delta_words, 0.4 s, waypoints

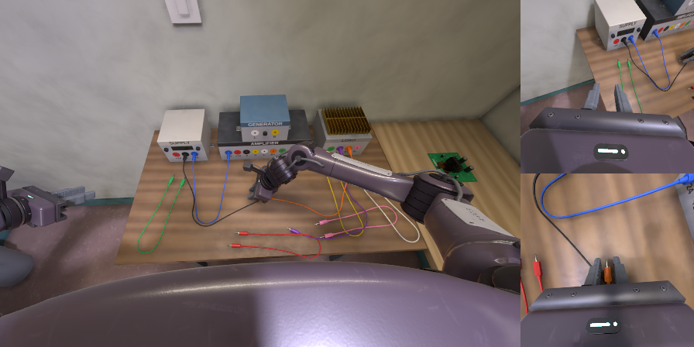R -29 670 328, -47 88 7, 16 0 99, 22. L -471 490 241, 28 70 66, 93 -1 -38, 27. Base. Camera 1476, 0 85 53, 100 0 0

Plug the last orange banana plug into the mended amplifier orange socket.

R right 20 down 9 near 3 tipaway 0 L right 1 up 1 tipaway 0 B500500500
